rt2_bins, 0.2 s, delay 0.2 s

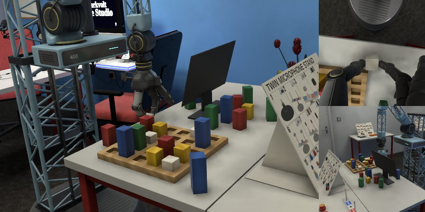R 452 51 843, 0 0 -100, -15 99 0, 33, tips 0 -29 176, 30 125 157, 0 27 178, -30 125 157. Camera 1394 -863 1302, -66 68 -31, 73 67 -7

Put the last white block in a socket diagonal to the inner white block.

0 135 114 156 130 129 126 230 128 137 124 128 123 131 128 116 121 128 125 130
